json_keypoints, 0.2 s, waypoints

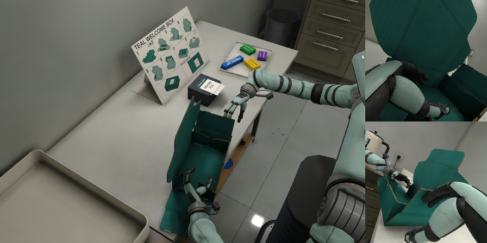R 477 -99 951, -5 59 -80, 40 75 53, 57, tips 13 4 105, 18 74 106, 4 74 105. L 473 176 913, 2 -98 -18, -98 1 -18, 56, tips 22 -8 105, 18 -76 105, 5 -76 105. Base. Camera 215 733 1860, 35 -58 -73, -86 -51 0
{"right": {"points": [483.5, -170.4, 1047.6, 461.5, -128.1, 930.9, 492.4, -70.1, 971.7], "thumb": [13.3, 4.1, 105.0], "index": [17.9, 73.8, 105.5], "middle": [3.5, 74.4, 105.4]}, "left": {"points": [470.5, 293.8, 934.8, 435.9, 176.2, 906.0, 510.6, 175.5, 919.5], "thumb": [21.6, -7.8, 104.9], "index": [17.8, -76.2, 105.5], "middle": [5.1, -76.5, 105.3]}, "base": [0.0, 0.0, 0.000]}

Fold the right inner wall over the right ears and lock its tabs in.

{"right": {"points": [475.8, -150.1, 1050.8, 469.3, -107.6, 932.2, 491.7, -48.4, 977.8], "thumb": [13.7, 4.2, 105.1], "index": [18.2, 75.8, 105.0], "middle": [3.6, 74.5, 105.4]}, "left": {"points": [469.1, 295.1, 929.1, 432.5, 177.1, 901.1, 512.2, 176.7, 916.0], "thumb": [12.6, -2.7, 104.3], "index": [17.8, -76.4, 105.4], "middle": [3.6, -76.9, 105.2]}, "base": [-0.1, -0.2, 0.000]}
